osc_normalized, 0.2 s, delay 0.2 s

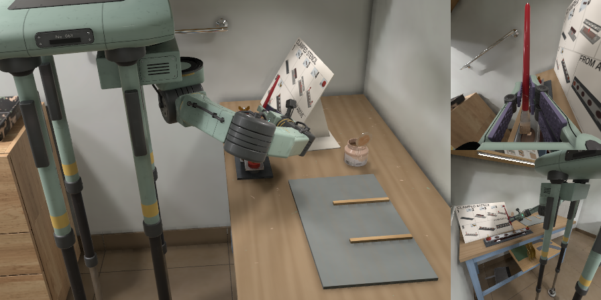R 498 155 140, -17 98 -4, 87 14 -47, 12. Base. Camera 150 -1249 809, 13 86 -49, 98 -17 -4

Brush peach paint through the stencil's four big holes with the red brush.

[0.066, 0.002, 0.001, 0.000, 0.000, 0.000, 1.00, 0.000, 0.000, 0.000]
